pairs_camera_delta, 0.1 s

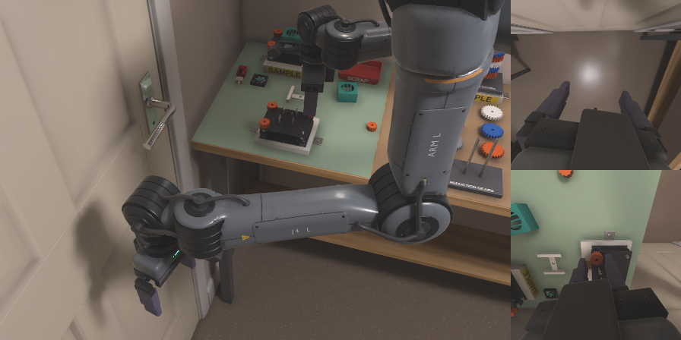R 127 -152 1211, 0 69 73, -11 72 -68, 34. L -145 195 894, 0 69 72, 47 -64 61, 94. Base. Camera 852, 0 -69 -72

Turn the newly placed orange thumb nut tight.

R: position x=+0 y=+0 z=-2 rotation rx=+0.0 ry=-19.0 rz=-19.9 | L: position x=+0 y=+0 z=+0
